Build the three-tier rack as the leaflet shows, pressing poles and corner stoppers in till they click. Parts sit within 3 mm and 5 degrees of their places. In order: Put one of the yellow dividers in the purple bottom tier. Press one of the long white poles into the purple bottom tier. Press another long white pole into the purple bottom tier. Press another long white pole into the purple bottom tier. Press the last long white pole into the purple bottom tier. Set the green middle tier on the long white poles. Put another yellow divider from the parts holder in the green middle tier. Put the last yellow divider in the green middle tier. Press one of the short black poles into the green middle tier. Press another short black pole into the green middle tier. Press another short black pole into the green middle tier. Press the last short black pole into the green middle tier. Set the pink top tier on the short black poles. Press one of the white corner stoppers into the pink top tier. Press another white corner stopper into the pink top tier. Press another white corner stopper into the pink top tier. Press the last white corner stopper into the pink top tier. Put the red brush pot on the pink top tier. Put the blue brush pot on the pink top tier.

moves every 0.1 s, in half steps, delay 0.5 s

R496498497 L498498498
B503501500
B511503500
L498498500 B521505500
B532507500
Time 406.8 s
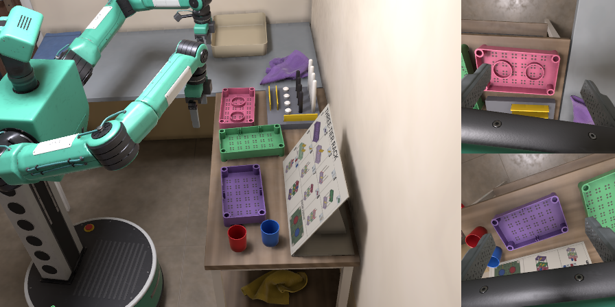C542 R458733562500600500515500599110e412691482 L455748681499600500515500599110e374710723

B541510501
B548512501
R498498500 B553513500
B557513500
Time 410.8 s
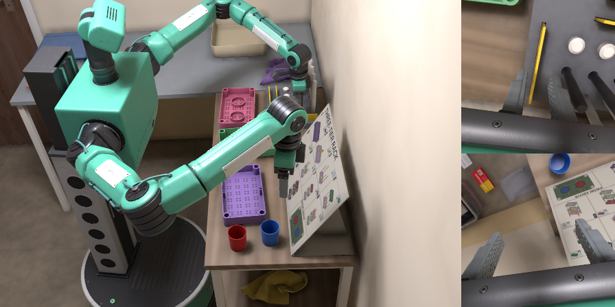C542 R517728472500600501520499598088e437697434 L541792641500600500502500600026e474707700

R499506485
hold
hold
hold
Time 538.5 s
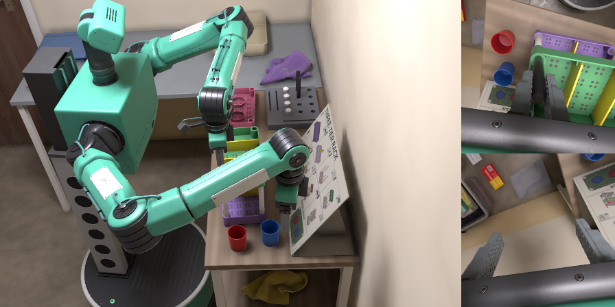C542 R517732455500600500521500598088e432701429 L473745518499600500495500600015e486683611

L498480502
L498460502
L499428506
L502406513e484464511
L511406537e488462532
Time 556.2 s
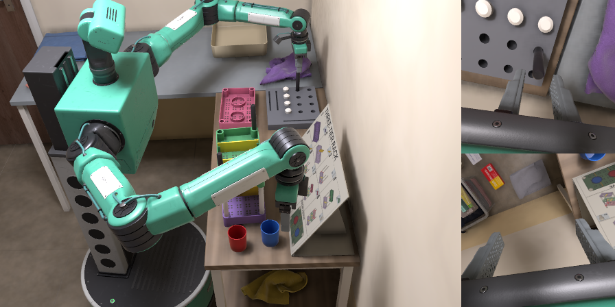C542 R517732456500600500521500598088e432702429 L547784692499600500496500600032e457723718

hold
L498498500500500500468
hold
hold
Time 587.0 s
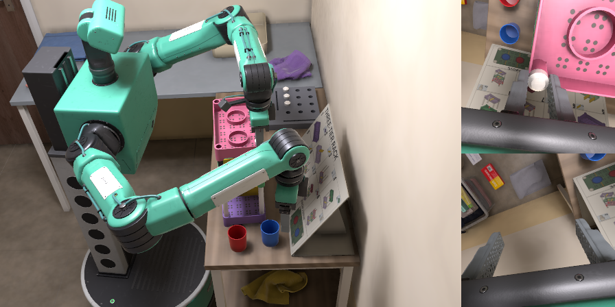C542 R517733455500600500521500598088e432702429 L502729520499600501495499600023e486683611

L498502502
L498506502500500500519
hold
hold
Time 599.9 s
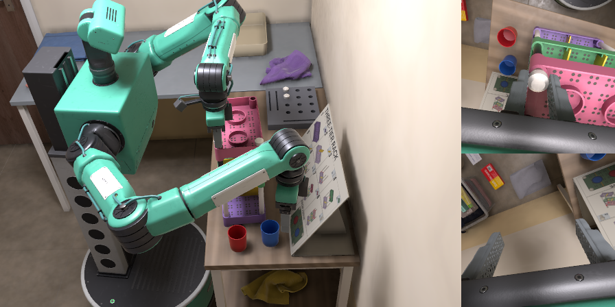C542 R517733455500600500521500598088e432701429 L473727518498600501495499600023e481674611

L500496502
L497492504e496494499
L497490504
hold
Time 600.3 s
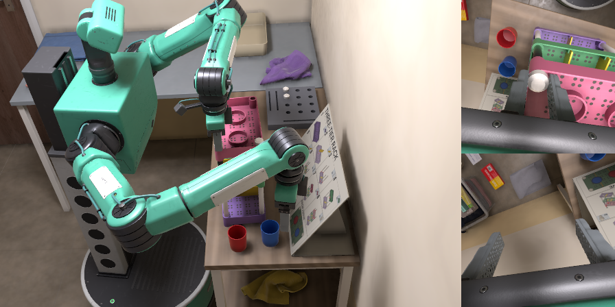C542 R517732455500600500521500598088e432701429 L473729518499600501495499600023e481675611

L497496504
hold
hold
L497500504
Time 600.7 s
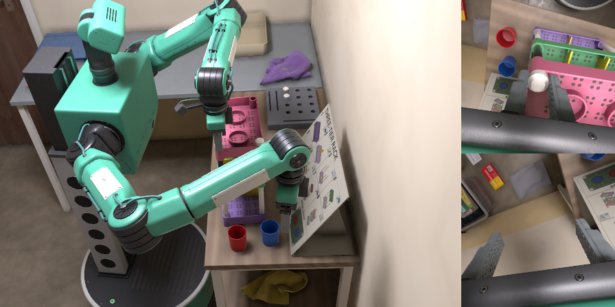C542 R517733455500600500521500598088e432701429 L473728518498600501495499600023e481674611

L497504504500500498519
hold
hold
hold
L500496502
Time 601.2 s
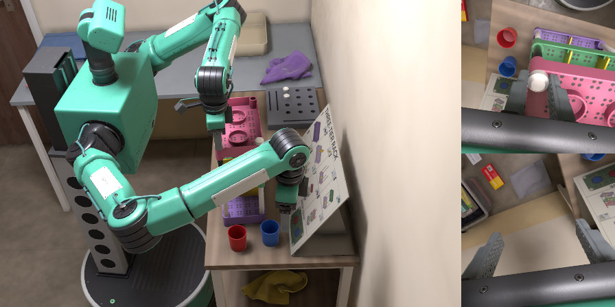C542 R517732455500600500521500598088e432701429 L473728518498600501495499600025e481674611

L497482504
L499464506
L503436517
L510420534
L518428563e496476554
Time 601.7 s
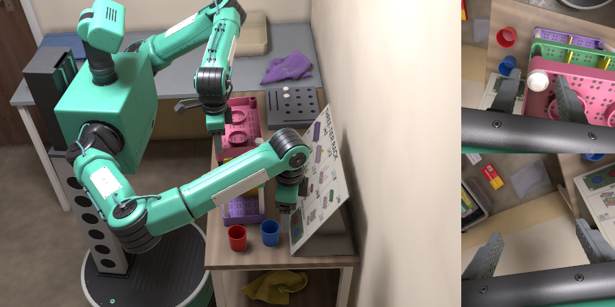C542 R517733455500600500521500598088e432701429 L473729518499600501495499600042e481674611

L528456587e507486579
L537480603e515500593
L538500607e518514597
L538514607e517522599
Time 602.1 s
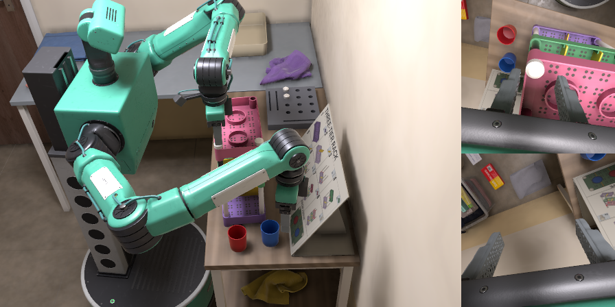C542 R517733455500600500521500598088e432701429 L475715523499600501495499600042e479670614

L537520605e513526598
L535526605e509528598
L535532605
L535534603
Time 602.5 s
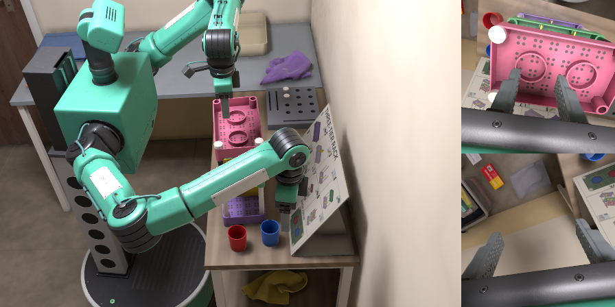C542 R517733455500600500521500598088e432701429 L481712541499600500495500600042e481669633

L535534601
L535538601e491538590
L535538601
L533540600
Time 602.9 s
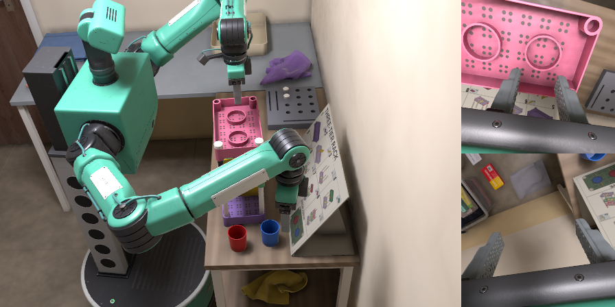C542 R517732455500600500521500598088e432701429 L489718562499600500495499600042e483675654

L533540600
L535542601
L535542601e471544576
L534544598e468542571
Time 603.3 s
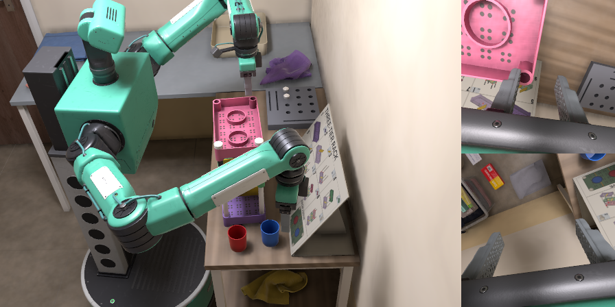C542 R517733455500600500521500598088e432702429 L497726583499600500495499600042e481683674

L534544598e465540566
L534544596
L534546596
L534548596
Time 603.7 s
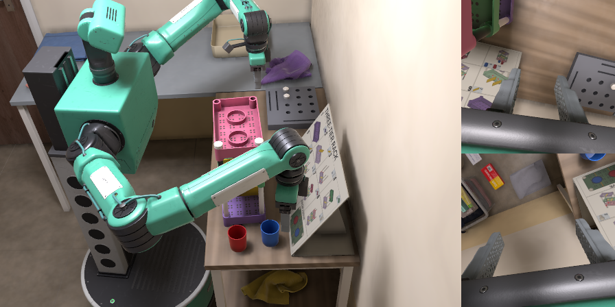C542 R517732455500600500521500598088e432702429 L506736606499600500495500600042e476693691

L534550596
L533550594e463534542
L531552592e464530538
L531554592e467530532
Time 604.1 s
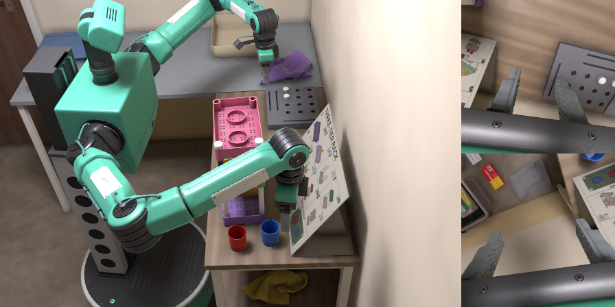C542 R517732455500600500521500598088e432702429 L513746626499600500495500600042e468702704

L531558590
L532560588
L530564587500500498500
L529568583
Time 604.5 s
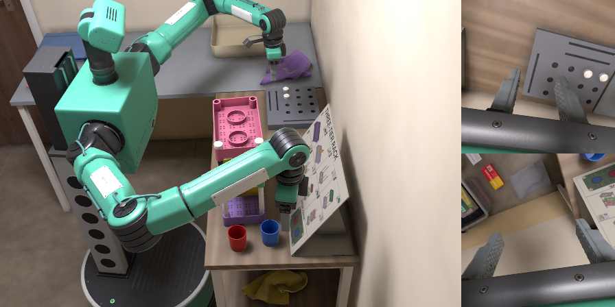C542 R517732456500600500521500598088e432702429 L520755643499600500495500600042e460709714

L527572579
L525580570e493520507
L521586561e497518504
L514584543e504518499
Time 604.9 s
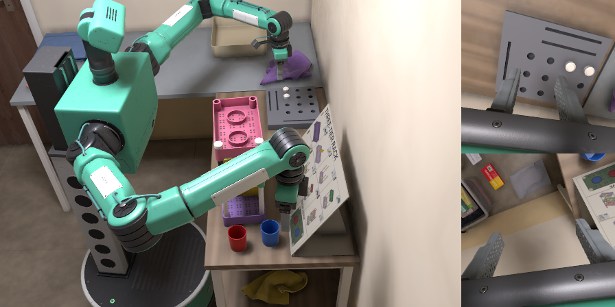C542 R517732456500600500521500598088e432702429 L526768661499600500495500600042e454716720

L509576528
L504554513
L499534504
L498514498
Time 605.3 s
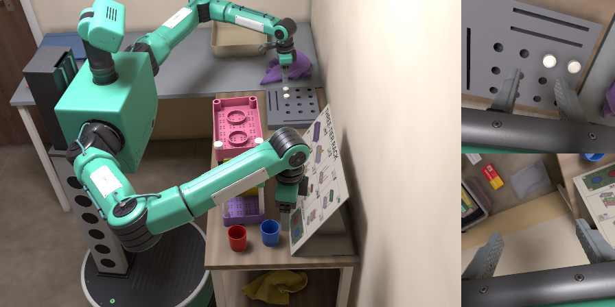C542 R517732456500600500521500598088e432701429 L532785676499600500495500600042e451721722

hold
L498498500
hold
hold
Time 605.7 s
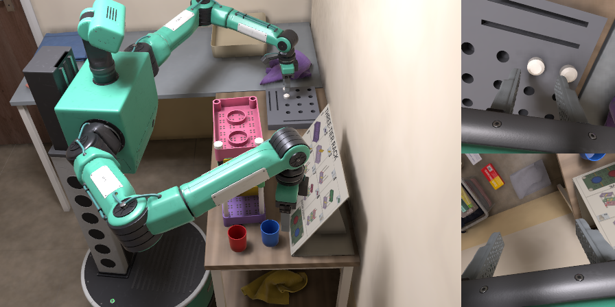C542 R517732456500600500521500598088e432701429 L533798680499600500495500600042e452724722

hold
L498496498
L497496495
hold
L498498498
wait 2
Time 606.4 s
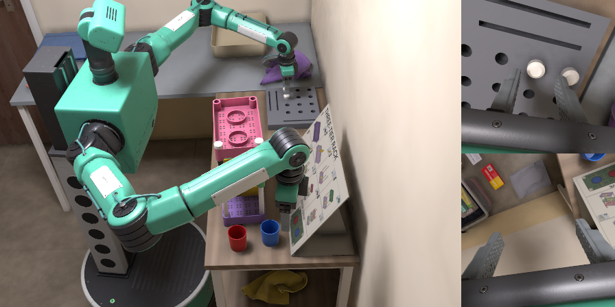C542 R517732456500600500521500598088e432701429 L533798680499600500495500600042e452724722

L498508500
L498518500
L498532500
L500538500
L500530500
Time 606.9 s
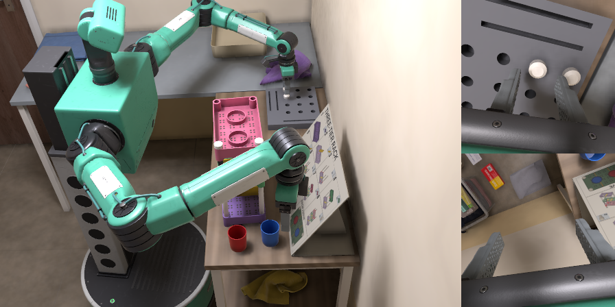C542 R517732456500600500521500598088e432701429 L533799679499600500495500600042e452724721

L498518500
L498506500
L498502500
hold
